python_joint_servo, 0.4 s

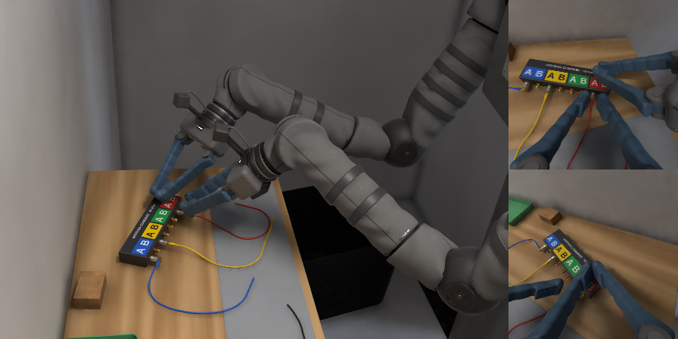R joints 22 -6 3 90 52 -89 164, 667 -99 42, 58 49 -65, 65 -76 0, 0. L joints 20 -8 -37 93 143 83 1, 607 -72 39, 71 -18 -68, -25 -97 0, 14. Camera 551 819 721, -5 -83 -56, -100 2 6
right.servo_j([0.382, -0.107, 0.059, 1.577, 0.900, -1.554, 2.865])
right.gripper.move(0.000)
left.servo_j([0.341, -0.135, -0.642, 1.627, 2.497, 1.447, 0.016])
left.gripper.move(0.014)

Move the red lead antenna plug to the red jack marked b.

right.servo_j([0.377, -0.105, 0.056, 1.533, 0.881, -1.517, 2.836])
left.servo_j([0.345, -0.140, -0.635, 1.593, 2.509, 1.414, 0.028])
